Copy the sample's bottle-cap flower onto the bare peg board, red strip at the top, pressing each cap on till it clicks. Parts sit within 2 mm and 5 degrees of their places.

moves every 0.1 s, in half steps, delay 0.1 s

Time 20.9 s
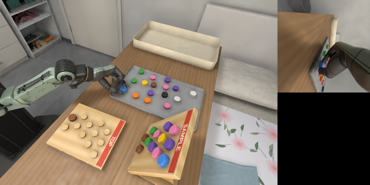C550 R486634375574561472538497592012t520535648i521579650m508553584r487549575e357629346

R480464418500514500500t500506499i500494499m500500496r500501497
R477470407500518500500t501508498i501492498m500500496r500501497
R474478403499520502500t501510498i501490498m500500497r500501497
R475486401499520502500t501511497i502489497m500501497r500501497
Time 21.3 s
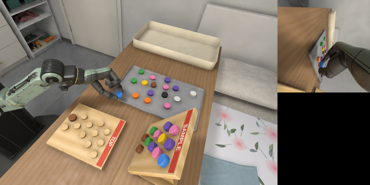C550 R481625358571561464547496588013t520534649i520579650m508553579r487550571e354629345

R476490399498520499500t501512497i502488497
R475492398498520499500t501514496i502486496r500502499
R474496400499520502500
R475500398497520501500
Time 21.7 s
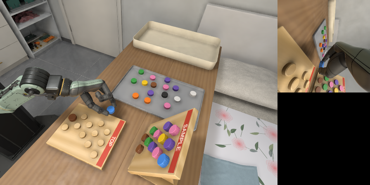C550 R476623338566561456558496581013t520534648i521579650m508554576r487551568e349629345

R475504398497520501500
R475508401497520501500
R477514407499518502500
R479520415500516500500
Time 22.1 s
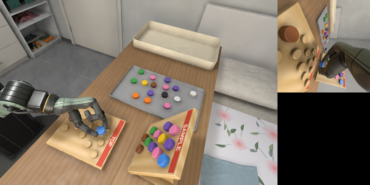C550 R469623313558561446570496571012t520535648i520579650m508554576r487552568e348629346

R484520438498514499500
R490518465
R495514484497504501500
R498510495t501509498i501491498r500500499
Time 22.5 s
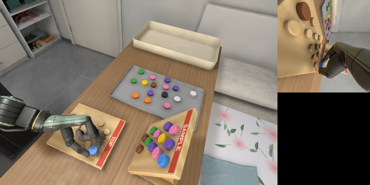C550 R466627299554561441576496565012t520535648i520579650m508554576r487552568e347629347

Rt501505499i501495499
R501502498500502500500m500500501r500499500
Rt500506499r500499501
R500500500r500499502
